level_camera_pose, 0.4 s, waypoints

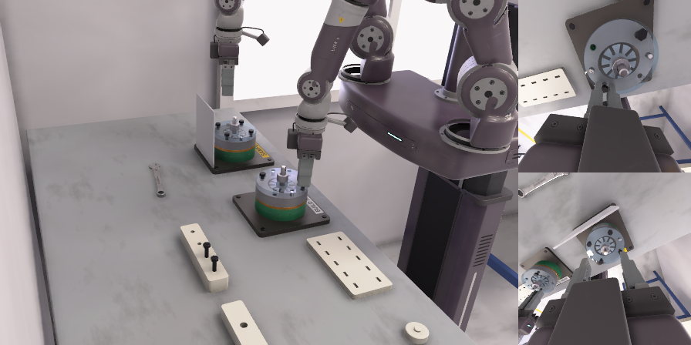R -57 474 1345, 0 100 0, -8 0 100, 56. L 132 577 1053, -1 100 1, 3 -1 100, 12. Base. Camera 1527, 3 47 88, 100 -6 0
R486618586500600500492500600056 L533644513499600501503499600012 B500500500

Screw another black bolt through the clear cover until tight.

R486618586500600500491500600056 L533644513499600500580501560000
